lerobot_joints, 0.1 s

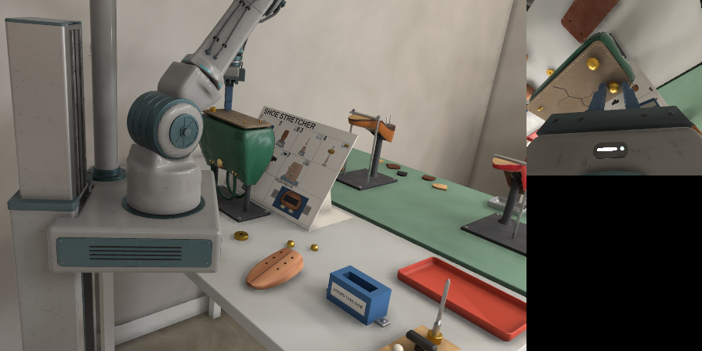R joints -38 41 55 89 -36 68 102, 219 526 290, 1 0 -100, 3 100 0, 30. Torso joints 554. Base. Camera 104 -886 555, 16 93 -32, 99 -14 9
{"j1.pos": -38.0, "j2.pos": 41.4, "j3.pos": 54.7, "j4.pos": 89.3, "j5.pos": -36.1, "j6.pos": 67.9, "j7.pos": 101.6, "grip.pos": 27, "t1.pos": 554.0, "forward.pos": 0.0, "left.pos": 0.0, "turn_left.pos": 0.0}

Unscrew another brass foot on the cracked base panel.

{"j1.pos": -41.6, "j2.pos": 38.3, "j3.pos": 47.5, "j4.pos": 89.5, "j5.pos": -30.3, "j6.pos": 65.4, "j7.pos": 127.9, "grip.pos": 27, "t1.pos": 554.2, "forward.pos": 0.0, "left.pos": 0.0, "turn_left.pos": 0.0}
